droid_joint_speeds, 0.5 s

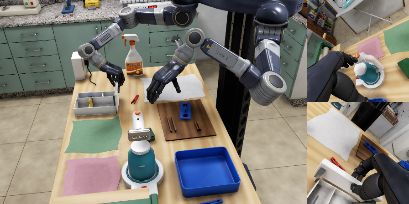R joints 65 81 -102 60 114 -105 -139, 383 -412 136, -3 4 -100, -71 71 5, 9, tips 15 34 124, 24 57 126, 7 57 125, -10 43 56, -22 42 51. L joints 23 77 -62 98 55 -90 36, 516 29 321, 0 1 -100, -90 43 1, 96, tips 15 12 123, 21 -106 124, 4 -106 125, -13 -107 122, -28 -104 102. Torso joints 700. Base. Camera 1226 650 936, -59 -57 -57, -67 74 -4

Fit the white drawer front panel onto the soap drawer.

[0.00, -0.06, 0.00, -0.05, -0.03, 0.02, -0.05, 1.00, 0.000, 0.000, 0.000, 0.000, 0.000, 0.000, 0.000, 0.000, 0.000, 0.000, 0.000, 0.000, 0.000, 0.000, 0.000, 0.00, 0.00, 0.00, 0.00, 0.00, 0.00, 0.00, 0.00, 0.000, 0.000, 0.000, 0.000, 0.000, 0.000, 0.000, 0.000, 0.000, 0.000, 0.000, 0.000, 0.000, 0.000, 0.000, 0.000, 0.000, 0.000, 0.000]
